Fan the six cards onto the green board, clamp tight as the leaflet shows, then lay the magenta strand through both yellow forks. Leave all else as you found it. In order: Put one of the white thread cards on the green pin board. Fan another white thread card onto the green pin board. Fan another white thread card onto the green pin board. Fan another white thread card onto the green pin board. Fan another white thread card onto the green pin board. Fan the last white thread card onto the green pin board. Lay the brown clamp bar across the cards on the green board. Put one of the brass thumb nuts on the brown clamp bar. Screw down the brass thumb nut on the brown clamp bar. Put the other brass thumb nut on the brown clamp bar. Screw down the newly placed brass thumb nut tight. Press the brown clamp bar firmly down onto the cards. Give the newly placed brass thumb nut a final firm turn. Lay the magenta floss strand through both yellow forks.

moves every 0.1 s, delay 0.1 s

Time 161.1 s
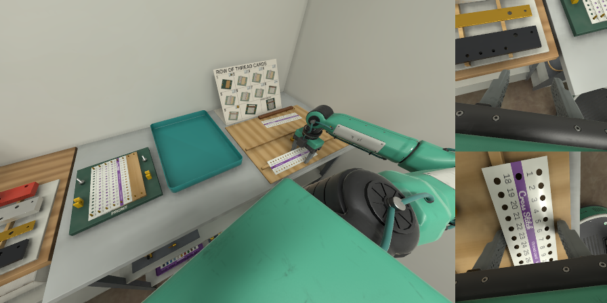C546 R590633372500600500546500411065e646574298 L355605246495579561600500508060e384549124 E461546

hold
hold
hold
R498499503
R496498507
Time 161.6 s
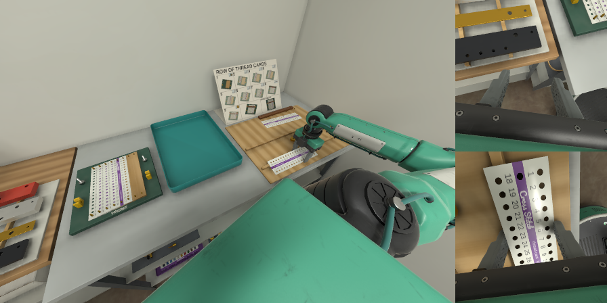C546 R590633373500600500546500411062e646573299 L355605246495579561600500508060e384549124 E461546

R495497510
R496496509500500500516
R498497505
hold
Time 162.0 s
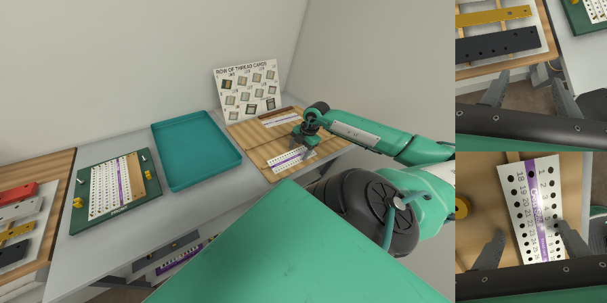C546 R588632376500600500546499411078e645572303 L355605246495579561600500508060e384549124 E461546

hold
hold
hold
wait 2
R495499494501500501500
